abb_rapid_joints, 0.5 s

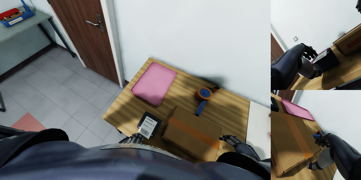R joints -62 16 45 115 102 -44 -76, 185 -445 137, 25 6 -97, 94 23 26, 74, tips 16 2 125, 21 92 125, 4 91 125, -12 93 122, -28 94 108. L joints -7 29 -97 94 -105 -75 114, 167 -11 82, 69 -33 -64, -58 28 -77, 47, tips 15 -16 124, 21 -78 126, 4 -78 125, -13 -79 121, -28 -81 109. Torso joints 843. Base. Head 7 60. Camera 116 8 758, 50 6 -87, 12 -99 0
T_ROB_R: MoveAbsJ [-62.2,16.2,44.6,114.7,101.7,-44.2,-75.8], vmax, fine, tool0;
T_ROB_R: g_MoveTo 74.4;
T_ROB_R: Set_thumb [15.6,2.1,124.7];
T_ROB_R: Set_index [21.1,91.6,125.3];
T_ROB_R: Set_middle [3.9,91.2,125.1];
T_ROB_R: Set_ring [-12.3,92.5,121.8];
T_ROB_R: Set_little [-27.6,93.7,107.5];
T_ROB_L: MoveAbsJ [-6.8,29.1,-96.9,94.4,-104.5,-74.9,113.5], vmax, fine, tool0;
T_ROB_L: g_MoveTo 47.0;
T_ROB_L: Set_thumb [14.6,-15.9,124.0];
T_ROB_L: Set_index [20.5,-78.0,125.6];
T_ROB_L: Set_middle [3.9,-77.9,125.5];
T_ROB_L: Set_ring [-12.7,-78.8,121.5];
T_ROB_L: Set_little [-27.5,-80.7,109.3];
Set_torso [843.2];
Set_base [0.0,0.0,0.0];
Set_head [6.9,60.1];

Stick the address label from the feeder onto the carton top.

T_ROB_R: MoveAbsJ [-53.3,16.4,51.3,99.3,108.4,-75.1,-98.3], vmax, fine, tool0;
T_ROB_R: g_MoveTo 74.6;
T_ROB_R: Set_thumb [15.5,1.2,124.8];
T_ROB_R: Set_index [21.1,91.8,125.2];
T_ROB_R: Set_middle [4.1,91.0,125.1];
T_ROB_R: Set_ring [-13.0,92.1,121.2];
T_ROB_R: Set_little [-27.5,93.9,107.9];
T_ROB_L: MoveAbsJ [-6.8,29.2,-96.9,94.4,-104.5,-74.9,113.5], vmax, fine, tool0;
T_ROB_L: g_MoveTo 47.3;
T_ROB_L: Set_thumb [14.4,-15.3,124.2];
T_ROB_L: Set_index [20.6,-78.2,125.6];
T_ROB_L: Set_middle [3.9,-78.1,125.5];
T_ROB_L: Set_ring [-12.7,-79.4,122.0];
Set_base [0.1,0.0,0.0];
